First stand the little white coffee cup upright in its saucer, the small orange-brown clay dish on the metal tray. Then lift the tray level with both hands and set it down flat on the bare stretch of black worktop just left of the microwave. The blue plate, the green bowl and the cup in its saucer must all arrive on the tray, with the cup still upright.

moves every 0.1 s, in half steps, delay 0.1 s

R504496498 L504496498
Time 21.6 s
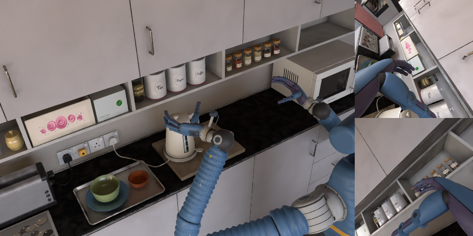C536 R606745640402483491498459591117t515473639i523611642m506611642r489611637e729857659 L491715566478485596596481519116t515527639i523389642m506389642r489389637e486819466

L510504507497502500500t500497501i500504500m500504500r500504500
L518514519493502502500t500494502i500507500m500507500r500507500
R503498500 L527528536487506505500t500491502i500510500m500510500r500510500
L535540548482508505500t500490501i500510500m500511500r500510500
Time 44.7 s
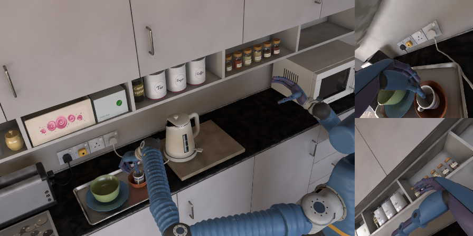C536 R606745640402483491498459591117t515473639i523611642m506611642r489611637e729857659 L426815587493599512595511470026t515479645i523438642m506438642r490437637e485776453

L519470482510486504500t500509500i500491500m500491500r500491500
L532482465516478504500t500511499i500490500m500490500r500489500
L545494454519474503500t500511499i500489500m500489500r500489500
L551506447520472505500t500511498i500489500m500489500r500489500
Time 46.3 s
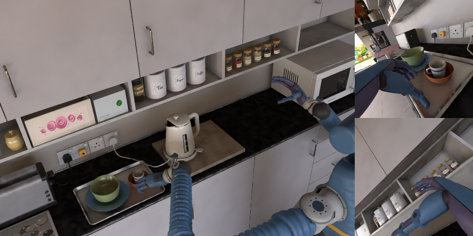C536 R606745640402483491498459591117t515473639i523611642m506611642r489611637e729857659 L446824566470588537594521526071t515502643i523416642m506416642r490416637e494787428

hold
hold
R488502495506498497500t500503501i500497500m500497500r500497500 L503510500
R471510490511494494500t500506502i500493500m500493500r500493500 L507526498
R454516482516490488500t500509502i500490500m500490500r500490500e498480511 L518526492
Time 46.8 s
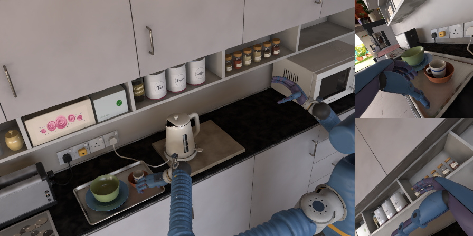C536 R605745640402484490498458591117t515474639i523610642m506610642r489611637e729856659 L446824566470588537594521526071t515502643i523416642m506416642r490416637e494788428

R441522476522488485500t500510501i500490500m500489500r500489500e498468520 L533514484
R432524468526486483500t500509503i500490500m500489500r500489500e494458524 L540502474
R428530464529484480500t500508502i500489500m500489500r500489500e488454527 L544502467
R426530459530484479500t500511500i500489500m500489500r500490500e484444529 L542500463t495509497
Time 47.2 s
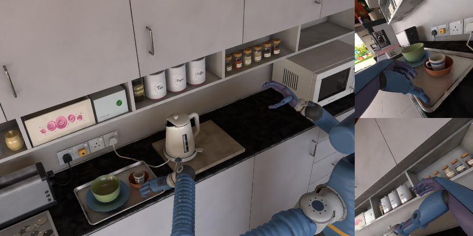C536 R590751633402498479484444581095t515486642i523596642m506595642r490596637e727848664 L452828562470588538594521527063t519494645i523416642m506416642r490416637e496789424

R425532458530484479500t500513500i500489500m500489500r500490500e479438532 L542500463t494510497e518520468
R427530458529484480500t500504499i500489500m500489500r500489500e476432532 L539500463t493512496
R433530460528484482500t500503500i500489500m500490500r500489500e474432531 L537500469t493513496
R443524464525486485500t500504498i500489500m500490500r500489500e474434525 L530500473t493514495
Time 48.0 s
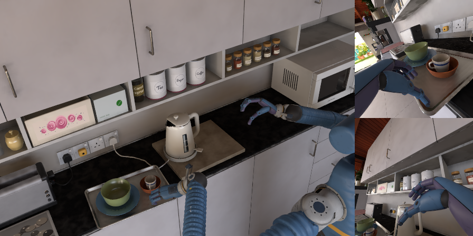C536 R564765618411530466456428553051t515502643i523567642m506568642r490568637e717825674 L463828552470588538594521527070t515501643i523416642m506416642r490416637e502794414

R497498494t500511501
Rt500511501
Rt500502500i500498499
Rt500510501i499494498m500496499 Lt495511496
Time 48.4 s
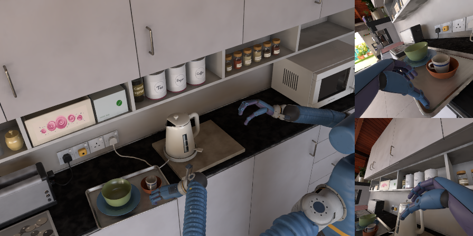C536 R563766617412532466454427551037t515513644i523564642m506564642r490565637e717824674 L463828552470588538594521527070t514501642i523416642m506416642r490416637e502794414

Rt500501500i500501500m500499500
Ri500502501
R506494500t500500499m500502500 Lt496510496
R507494498m500501500
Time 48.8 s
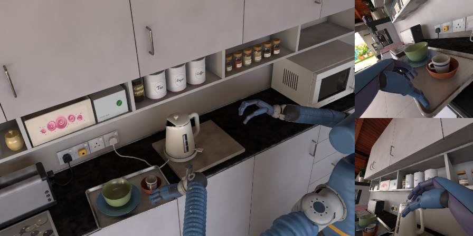C536 R563766617412532466454427551032t515517645i523564642m506563642r490565637e717824674 L463828552470588538594521527071t514502642i523416642m506416642r490416637e502794414

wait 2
R503496500
Lt497510496
R500498497503498500500 L504500498
R490502491506496497500 L501498499
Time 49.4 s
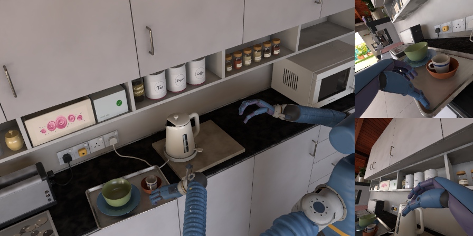C536 R563765617412532466454427551029t515520644i523564642m506564642r490565637e717824674 L463828552470588538594521526071t514502642i523416642m506416642r490416637e502794414

R477508484511494494500 L497490500
R462514473515492489500e471444514 L497474500
R450522468521488486500 L497456500t498506497
R442524460526486483500 L483438501t501500499
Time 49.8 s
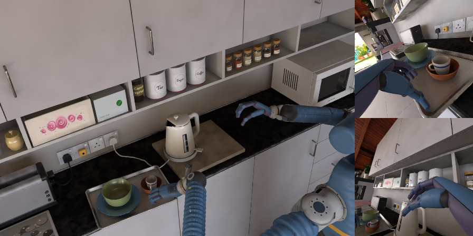C536 R557769613415540464448426542029t515520644i523564642m506564642r490565637e712813677 L462826552470588537594521526076t512507641i523416642m506416642r490416637e502794415

R433528458528484482500 L461430505500500500500t503495501
R430530455528484482500 L432434509497500494500t503495501
R430530455529484480500e431378499 L410444512494500489500t502499500i500502500m500502500r500502500
R430530455529484480500e427366490 L397452514495500487500t501498501i500506500m500506500r500505500
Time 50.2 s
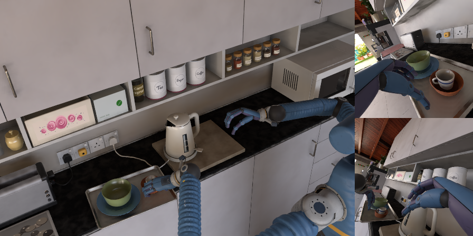C536 R543777604425557465435427521029t515520644i523564642m506564642r490565637e699792678 L451813553473589536595518526070t515501642i523416642m506416642r490416637e499791419

R430530455529484480500e423362481 L394458515495500487500t500495501i500509500m500509500r500509500
R430530452529484480500e415360468 L393466513495498487500t500491501i500511500m500511500r500510500
R430530452530484482500e412356457 L392476515495498487500t500489501i500511500m500511500r500511500
R430528452530484482500e405346438 L389482515495500487500t500489501i500511500m500511500r500511500
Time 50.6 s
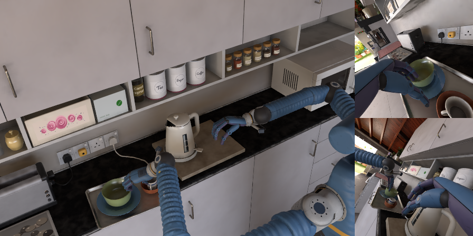C536 R528785595439573470424435498029t515520644i523564642m506564642r490565637e683763672 L429807556482593532596509525053t515495643i523427642m506427642r490426637e493785429

R431530451528486482500e404340421 L389486515495500490500t500489501i500505500m500505500r500504500
R430534449526486483500e400352405 L389494515495500490500t500495501i500504500m500504500r500504500
R427532449523488486500e395380398 L389494518495498490500t500495500
R424538450e395454423 L390500516494498489500t500499500m500502499
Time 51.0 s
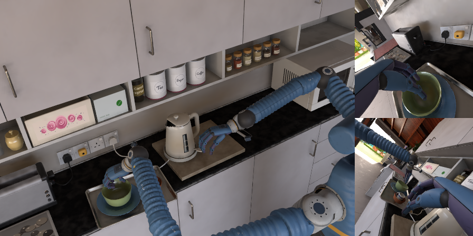C536 R513793585451585479418447478029t515520644i523564642m506564642r490565637e664734654 L406805559492595529597501525034t515484645i523435642m506435642r490434637e488779442

R423542448504498498500e396522451 L390508516494500489500t500493501i499505499m500503499e476464592
R423546448e399564468 L392518518494500489500t500499500i499500500m500500499e477468599
R423544448e403594476 L397528514494498489500i500499500m500499500e478478604
R424548447e403624482 L411544508494498489500e483492604
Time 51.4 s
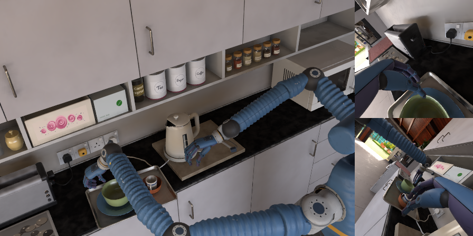C536 R497803575454587482417450474029t515520644i523564642m506564642r490565637e645742647 L383809563502597525597492525028t515480645i523438642m506437641r490435637e483772462

R426548448e410638480 L428554505495498490500e486502595
R434550453501498501500e421640477 L455556502497498494500e490512573
R444548460e434632475 L476554500e492518544
R462546471e452616478 L491544498499500501500
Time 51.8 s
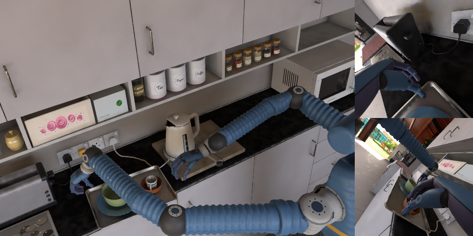C536 R483812566454587482417451473029t515520644i523564642m506564642r490565637e632761644 L370819564508597523596486526031t515482645i523436642m506436642r490435637e482772473

R477546481e465604482 L500532497
R491538492499500501500e478588488 L506512500
R500532497
R503514500 L503496500
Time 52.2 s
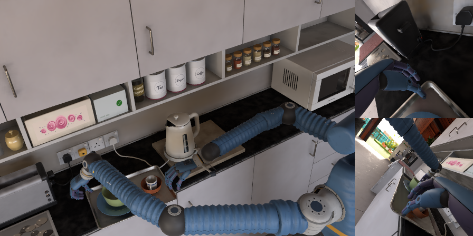C536 R476823561454587481417451473029t515520644i523564642m506564642r490565637e626785642 L369827564508597522596486526031t515482645i523436642m506436642r490435637e481775474

hold
R504498498
hold
hold
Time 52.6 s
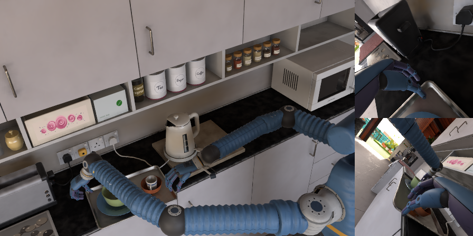C536 R476825561454587481418450473029t515520644i523564642m506564642r490565637e626785642 L369827563508597522596486526031t515482645i523436642m506436642r490435637e481774474

R503508500 L504502498
R503522500 L504512498
R503532500 L504520498
R503532500500500503500 L504518498
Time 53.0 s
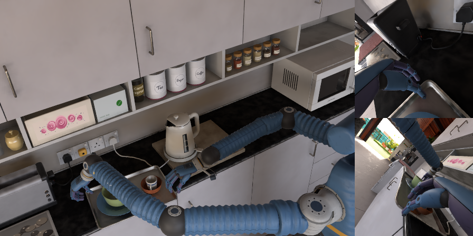C536 R476828562454587481418450473029t515520644i523564642m506564642r490565637e626788642 L369829563508597522596486526031t515482645i523436642m506436642r490435637e481775474

R503526500 L504512498
R503518500 L504508498
R503508500 L504502501
hold
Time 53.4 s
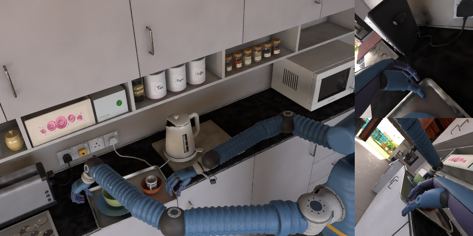C536 R476834562453586481418449473029t515520644i523564642m506564642r490565637e626794642 L369833563508597522596486526031t515482645i523436642m506436641r490435637e481777474

Lm500500501
hold
R503496497
Rt499502500i500498500m500498500r500498500 L504498498t500498500i500502500m500501501r500501500
Rt499505500i500495500m500495500r500495500 Lt500495500i500505500m500504501r500504500
Ri500495500r500495500 Lr500504500
Rt500505500i500495500m500495500r500495500 Lt500496500i500505500m500504501r500504500
